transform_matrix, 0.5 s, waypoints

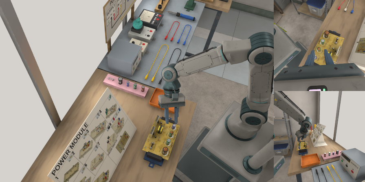R 321 292 138, -45 39 -81, 66 75 0, 31. Camera 115 844 1140, 35 -46 -82, -76 -65 5
matrix: -0.603 0.662 -0.445 0.321 0.534 0.750 0.390 0.292 0.592 -0.002 -0.806 0.138; gripper: 0.031

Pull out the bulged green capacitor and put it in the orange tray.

matrix: -0.608 0.661 -0.440 0.296 0.535 0.750 0.388 0.310 0.587 0.000 -0.810 0.070
